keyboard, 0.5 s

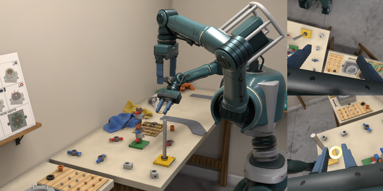R 84 558 1599, -45 58 -68, -84 0 55, 31. L 82 297 1227, 0 100 0, -43 0 -90, 110. Base. Camera 1605, 0 29 96, 100 0 0

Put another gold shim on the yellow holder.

R> d14 r9 s47 q6 x3
